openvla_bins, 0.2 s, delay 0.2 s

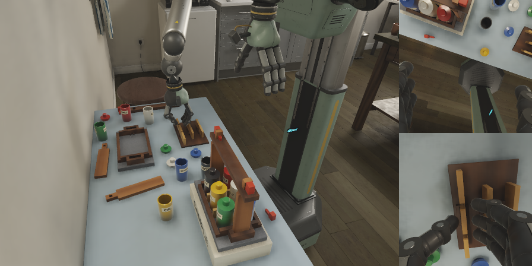R -80 -50 1113, 8 80 59, 96 -22 17, 16, tips 0 -18 145, 23 16 146, 0 16 146, -23 16 146. L 146 -147 726, -1 82 57, -51 -49 71, 126, tips 0 76 145, 23 -74 147, 0 -74 147, -23 -74 147. Base. Camera 657, 0 -82 -57

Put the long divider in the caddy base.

128 131 129 128 128 128 33 128 128 128 128 128 128 128 128 128 128 128 128 128 128 128 128 128 128 255 128 128 128 128 128 128 128 128 128 128 128 128 128 128 128
